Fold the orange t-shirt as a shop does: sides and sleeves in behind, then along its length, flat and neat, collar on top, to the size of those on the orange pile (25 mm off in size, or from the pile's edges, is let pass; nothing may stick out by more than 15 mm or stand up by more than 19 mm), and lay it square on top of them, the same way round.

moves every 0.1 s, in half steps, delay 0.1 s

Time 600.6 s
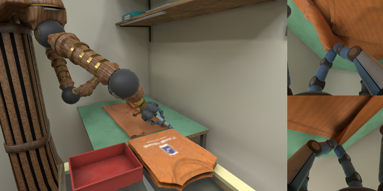C516 R524625526564570531562429533000t500492680i626500673m500511680r385500677e478535409 L450614630553581525436558450000t500509681i615500677m500491680r377500675e384572515

R488508495506500485500 L469528487503500495500e475488469
R488508495507500486500 L473526489503500495500e495476468
R489506493505500488500 L475524489503500495500e512470467
R491506495504500489500 L480520491503500495500e505478475
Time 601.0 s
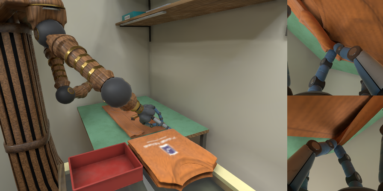C516 R522627525570564533556423530000t500492680i626500673m500511680r385500677e472541406 L445619628557578527438562452000t500509681i615500677m500491680r377500675e381568508

L488512495e498492488
R496500501
L496500501
hold
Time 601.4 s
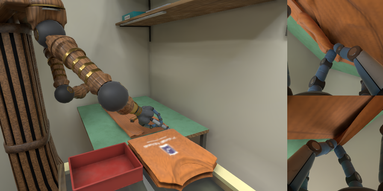C516 R522627525571562534554421530000t500492680i626500673m500511680r385500677e470543406 L444621627558577528439563453000t500509681i615500677m500491680r377500675e381567506

hold
hold
L498498501499500498500
hold
hold
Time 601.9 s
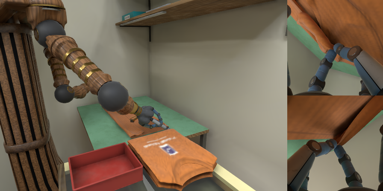C516 R522627525571562534554421530000t500492680i626500673m500511680r385500677e470543406 L444621627558577527439563452000t500509681i615500677m500491680r377500675e381567507

L497500500
hold
hold
hold
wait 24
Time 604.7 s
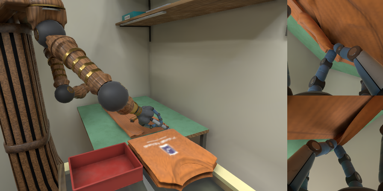C516 R522627525571562533554421530000t500492680i626500673m500511680r385500677e470543406 L444621627558577527439563452000t500509681i615500677m500491680r377500675e381567506

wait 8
R497498500 L494500499500500503500
R494498499498500501500 L490502498498500504500
R493498498500500503500 L486504496497500505500
R493498498500500503500 L485506494496500508500
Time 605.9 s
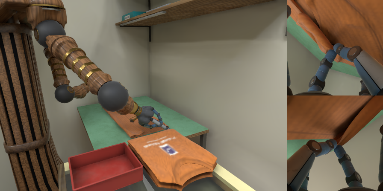C516 R521627525571562533555422530000t500492680i626500673m500511680r385500677e470543405 L443621626556578527438561452000t500509681i615500677m500491680r377500675e381567506

R492498496498500504500 L484506493495500509500
R490500498 L484506493493500511500
R490500498497500503500 L484504493495500509500
R490500498497500503500 L484506493496500511500
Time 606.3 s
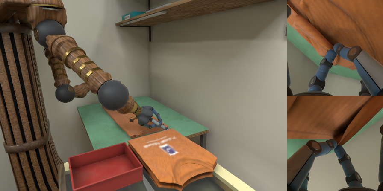C516 R520628524569565532557424531000t500492680i626500673m500511680r385500677e471542405 L439623624550584523433554449000t500509681i615500677m500491680r377500675e383566506

R493498498500500503500 L484506493496500511500
R493498498500500503500 L485506494495500509500
R493498498498500504500 L486504496495500507500
R493498498 L489502496497500505500
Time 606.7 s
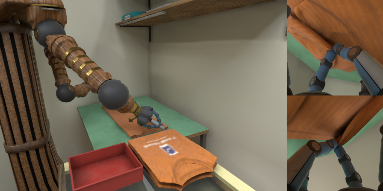C516 R518628523568566532558425531000t500492680i626500673m500511680r385500677e471541405 L437624623544587521430548448000t500509681i615500677m500491680r377500675e384566507

L493500498498500504500
hold
hold
hold
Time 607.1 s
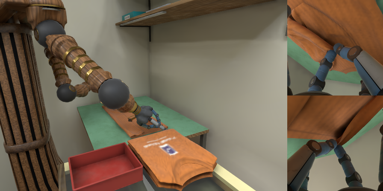C516 R518628523567567532559426532000t500492680i626500673m500511680r385500677e471541404 L436625623542588520429546447000t500509681i615500677m500491680r377500675e384566507

hold
hold
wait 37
R492500499
R486500499500500497500
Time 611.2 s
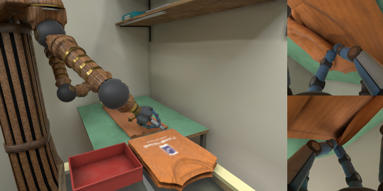C516 R518628523567567532559426532000t500492680i626500673m500511680r385500677e471541404 L436625623542588520429546447000t500509681i615500677m500491680r377500675e384566507

R483498496502500496500
R483498496502500496500
R483500496502500496500
R485500497e495504497
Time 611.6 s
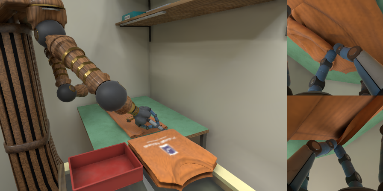C516 R515628522569565533557424531000t500492680i626500673m500511680r385500677e468543403 L436625622542588520429546447000t500509681i615500677m500491680r377500675e384566507

hold
hold
hold
hold
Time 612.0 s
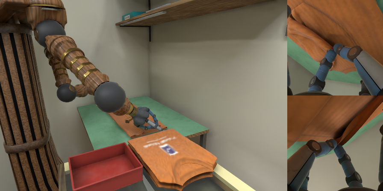C516 R514628521569564533557424531000t500492680i626500673m500511680r385500677e468543402 L436625623542588520429546447000t500509681i615500677m500491680r377500675e384566507

hold
Rt500516490i505500497m500476485r498500499 L497500500t500481488i502500499m500524484r494500497
Rt500506494m500488491r487500493 Lt500492493i513500493m500511491r486500491
Rt500494498i512500492m500503497r479500488 Lt500507498i523500487m500495497r481500486
Rt500489499i516500487m500509499r480500488 Lt500511498i527500482m500488499r487500490
Rt500488501m500511500r484500489 Lt500512499m500487500r492500493
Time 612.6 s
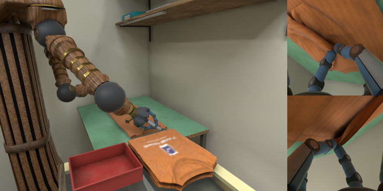C516 R514628521569564533557424531002t500489678i635500667m500511677r369500669e468543402 L436625622542588520429546447002t500512679i632500668m500490677r362500665e384566507

Rt500493501i510500492m500508501r488500491 Lt500507500m500491502r493500494
Ri508500493m500503501r492500493 Lt500502500
Rt500501500i504500496 Lm500500501r497500497
hold
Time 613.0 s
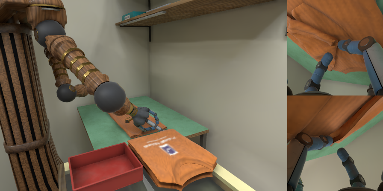C516 R514628521569564533557424531021t500479679i646500658m500520679r355500659e468543402 L436625622542588520429546447023t500521679i645500658m500479679r354500657e384566507

hold
Rr497500497
Rr497500497
Rr497500497
Rr497500497
Rr497500498
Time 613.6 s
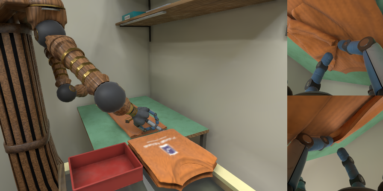C516 R514628521569564533557424531020t500480679i646500658m500520679r362500664e468543402 L436625622542588520429546447022t500521679i646500658m500479679r354500657e384566507

Rr496500497
Rr495500496
Rr495500495
Rr496500496
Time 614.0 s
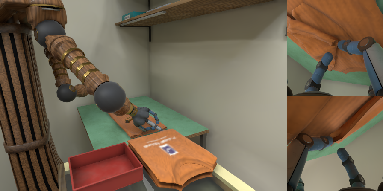C516 R514628521569564533557424531020t500480679i646500658m500520679r357500661e468543402 L436625622542588520429546447022t500521679i646500658m500479679r354500657e384566507

R493496498498500501500 L493496498498500501500t500505500m500495500
R485492494495500507500 L484488493496500508500t500510500m500489500
R481488492495500512500 L480482491493500514500t500515500m500484500
R481486492494500515500 L484482493494504515500t500517500m500482500
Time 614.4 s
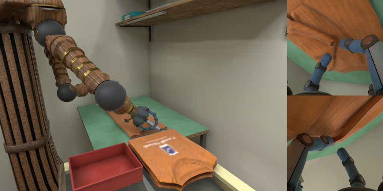C516 R511627520566569531560427533020t500481679i646500658m500520679r354500658e469540402 L433623621537591518426541446041t500531679i646500658m500470679r354500657e385565507

R486486496491500518500 L492484496496510514500t500517500m500482500
R492484499490500519500 L496486498497516513500t500513500m500486500
R497484503491500520500 L498488501497520513500
R501484504491500520500e542452523 L501486502499522511500
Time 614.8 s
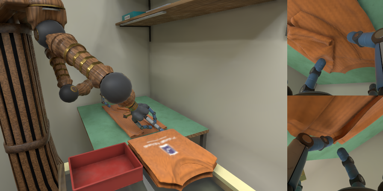C516 R509625519556579527570438537020t500481679i646500658m500520679r354500657e475533404 L432620620530595513417532454077t500549679i646500658m500452679r354500657e386569512

R501484507489500522500 L501486502499524511500
R501484507489500522500 L504488502497524513500
R502484509488500523500 L507488505497524513500
R502484512488500523500 L509488505499526511500
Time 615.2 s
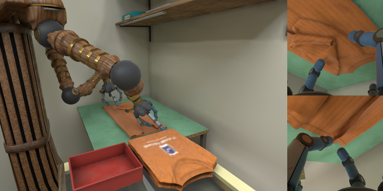C516 R510622521540590519579456542020t500481679i646500657m500520679r354500657e484523409 L434617620521598507407522472079t500550679i646500658m500451679r354500657e385574520

R504484515488500523500 L512490505499526511500e509520542
R508486516489500522500 L516490507499524511500e529504533
R510486518491500523500 L520490509499524511500e546490524
R512486518489500522500 L523492512499522511500e552482522
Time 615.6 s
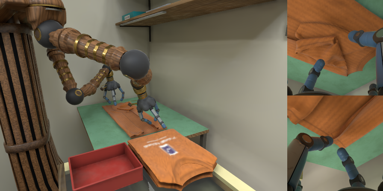C516 R511620523527596512585471544020t500481679i646500657m500520679r354500657e491515417 L437615621514599503402514488079t500550679i646500658m500451679r354500657e390576527

R515488521489500522500 L526494512499522511500e553478521
R518488524491500520500 L530494514498522510500e555474517
R518488524490500519500 L532494517499520508500e557470515
R519490526491500518500 L532496517502518509500e554466512
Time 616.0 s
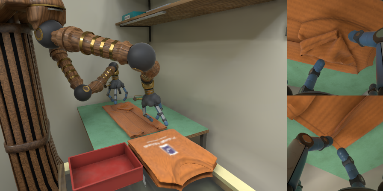C516 R514618528512599505588488546020t500481679i646500657m500520679r354500657e497510428 L444614624506600500400506505079t500550679i646500658m500451679r354500657e402571531

R520492525493500516500 L534496516502518509500e554464510
R521492522493500514500 L534496516501516507500e554460510
R515492519495500509500 L527498514501512504500e543466508
R506496511497500505500
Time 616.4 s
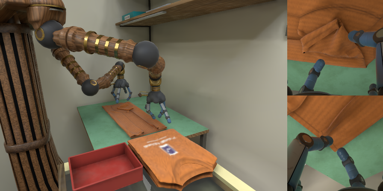C516 R519616533500600500589500546020t500481679i646500657m500520679r354500657e500509436 L451614628500600500401500517079t500550679i646500658m500451679r354500657e413563533

hold
hold
L497498500500500500500
R498498501 L498500501
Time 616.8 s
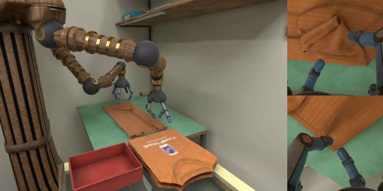C516 R519616533500600499589500546020t500481679i646500657m500520679r354500657e500510437 L451613628500600500401500517079t500550679i646500658m500451679r354500657e413563533

hold
hold
R502500499 L503500503500506500500t500502500m500498500e510492502
R505504496 L508500504500514500500t500508500m500492500e515486503
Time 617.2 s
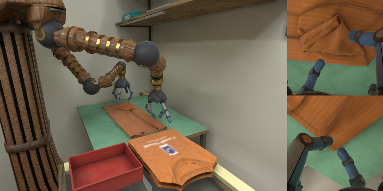C516 R519616533500600499589500546020t500481679i646500657m500520679r354500657e500510437 L452614628500600500402500519080t500550679i646500658m500450679r354500657e414562533

R506506495 L514500504500520500500t500510500m500490500e524478501
R508508494 L517500504500522500500t500507500e530470499
R511508494 L518500506500522500500e528470500
R509508495 L518500506500524500500e516484507
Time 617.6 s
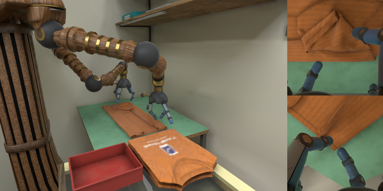C516 R522618531500600499589500546020t500481679i646500657m500520679r354500657e500511437 L456614629500600500406500534099t500559679i646500658m500441679r354500657e419557533

R506510495 L518502506502526499500e506502513
R506512495 L516506507502526499500e500510516
R506512495 L516506507500526500500
R506512495 L518506506499528498500
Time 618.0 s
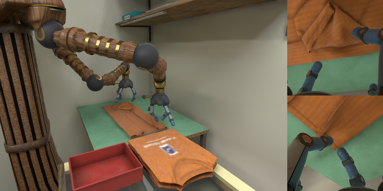C516 R524622530500600499589500546020t500481679i646500657m500520679r354500657e499512437 L461615631499600500416499555099t500559679i646500658m500441679r354500657e419558535

R506514495 L517510504499528498500
R505514496 L517510504502528499500
R502512496 L517510504502528499500
R502512496e499506506 L515512506499526498500e501506517
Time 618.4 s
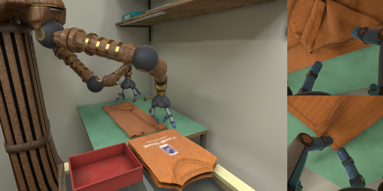C516 R525625529500600499589500546020t500481679i646500657m500520679r354500657e499514437 L464618631499600501428499570099t500559679i646500658m500441679r354500657e418561539

R500514497e499506506 L515514506499524498500e504504517
R500514497e499510506 L515516506499524498500e500508516
R499514498e498512504 L512526505500522500500e496512517
R499512498e498510504 L509534505502518499500e491512515
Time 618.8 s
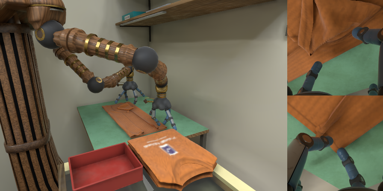C516 R526628528500600500589500546020t500481679i646500657m500520679r354500657e499515437 L468622632499600500442500582099t500559679i646500658m500441679r354500657e417563542

R499512498e499510506 L508540504500514497500e490512513
R499508498 L507538502499512498500e493512514
R497504500 L501524502e496508508
hold
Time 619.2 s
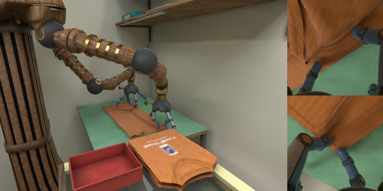C516 R526631528500600499589500546020t500481679i646500657m500520679r354500657e498517437 L470630633499600500450500586099t500559679i646500658m500441679r354500657e416566544

hold
hold
R494498499 L491498495
R490498498 L483500488
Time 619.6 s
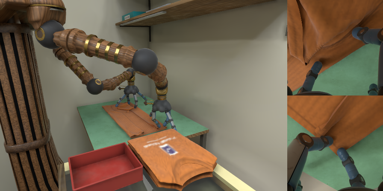C516 R526631528500600499589500546020t500481679i646500657m500520679r354500657e498517437 L469630632500600500449500586099t500559679i646500658m500441679r354500657e415566544

R489498496 L477500485
R488498495 L475498482
R486498496 L473498480
R485500494 L473500480e483504480
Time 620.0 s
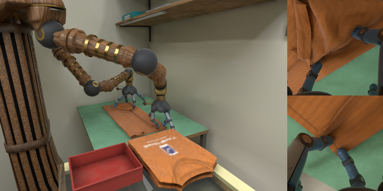C516 R523631527500600500589500546020t500481679i646500657m500520679r354500657e498517435 L465629628500600500449500586099t500559679i646500658m500441679r354500657e410569540

R483500496 L472500479500500500500e483504480
R483498496 L470498476e481506480
R482498494 L467498475e478508479
R484498493 L467500475e479508481
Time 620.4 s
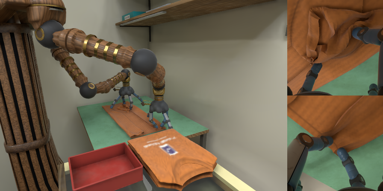C516 R520631525500600500589500546020t500481679i646500657m500520679r354500657e497517434 L459629623501600500449500586099t500559679i646500658m500441679r354500657e405570534

R484498493 L467500475e478506479
R484498493 L467500475e478506479
R482498494 L468500474e478504479
R482500494 L468500474
